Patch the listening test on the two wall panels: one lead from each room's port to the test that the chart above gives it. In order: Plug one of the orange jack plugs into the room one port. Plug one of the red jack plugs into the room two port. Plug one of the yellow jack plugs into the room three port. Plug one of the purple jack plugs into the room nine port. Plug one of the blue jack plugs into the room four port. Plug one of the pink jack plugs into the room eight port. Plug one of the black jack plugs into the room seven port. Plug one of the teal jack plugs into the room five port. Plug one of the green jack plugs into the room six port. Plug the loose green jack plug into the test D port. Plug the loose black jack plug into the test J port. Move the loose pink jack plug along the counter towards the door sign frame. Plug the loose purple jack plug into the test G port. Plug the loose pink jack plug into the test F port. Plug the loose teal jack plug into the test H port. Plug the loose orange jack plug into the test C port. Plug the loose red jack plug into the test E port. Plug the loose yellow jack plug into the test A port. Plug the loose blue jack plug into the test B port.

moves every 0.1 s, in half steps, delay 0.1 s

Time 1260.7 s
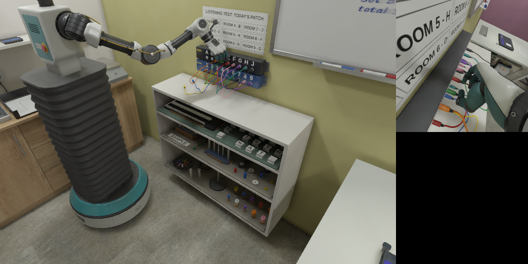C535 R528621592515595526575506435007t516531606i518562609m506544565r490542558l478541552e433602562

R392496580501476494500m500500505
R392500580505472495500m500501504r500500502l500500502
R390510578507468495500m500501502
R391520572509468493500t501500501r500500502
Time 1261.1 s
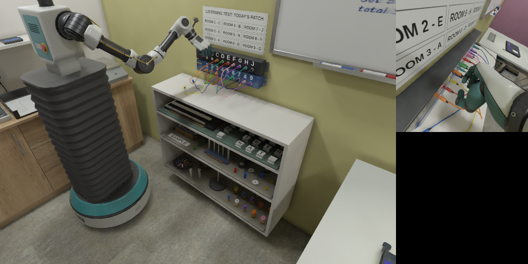C535 R506621609515595528586502449008t517530606i518564608m506543573r490541562l478540557e422615565

R395544558511466495500r500500502l501500501
R403568543511464495500r500500502
R422592522511464495500
R437610499508464497500l500499501
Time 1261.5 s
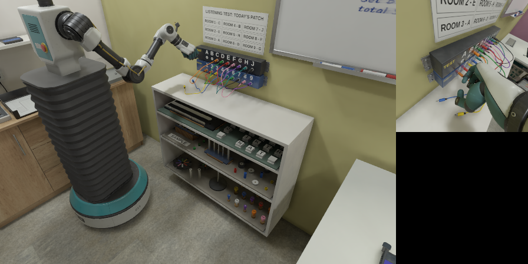C535 R484630622511592537596500472009t518530607i518564608m506543574r490541565l479540559e406628563

R457612478505464497500
R473604464505466495500
R488582456503472494500
R498564455501478494500
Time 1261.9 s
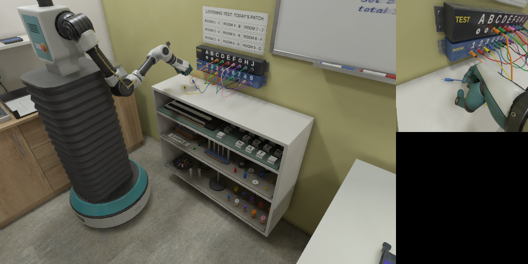C535 R474654619503590543600498498009t518530607i518564608m506543574r490541565l478539560e396637542

R503548466501484496500
R501538478500490498500
R499524492
R500510498
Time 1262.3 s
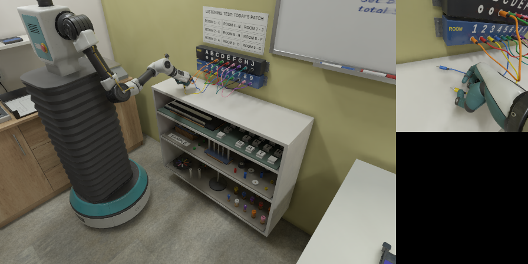C535 R474666611499590543599495511009t518530607i518564608m506543574r490541565l478539560e396637528

hold
R498500500
hold
hold
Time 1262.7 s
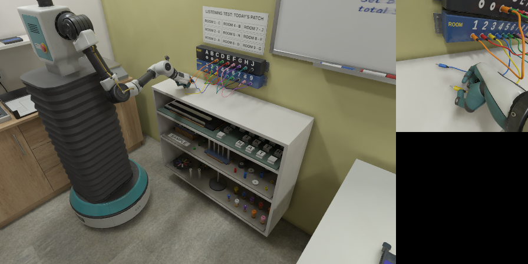C535 R474668611500590543599495511009t518530607i518564608m506543574r490541565l478539560e395637528

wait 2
R500496502
R500498502
R500498502
hold
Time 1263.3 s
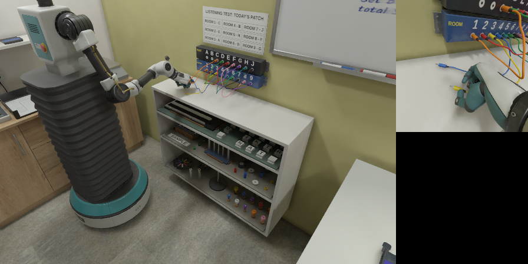C535 R474668611500590543599495511009t518530607i518564608m506543574r490541565l478539560e395637528

hold
hold
R498508502502498498500
R497518504
R497522504
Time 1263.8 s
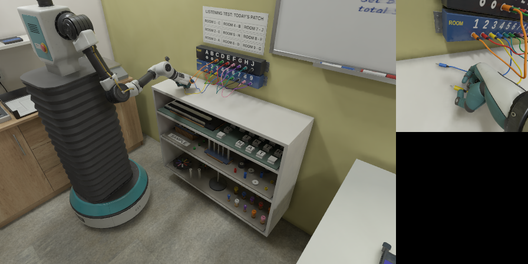C535 R474670611500590544599495512009t518530607i518564608m506543574r490541565l478539560e395637528

R498516502
R498510502
R498506500
R498504500
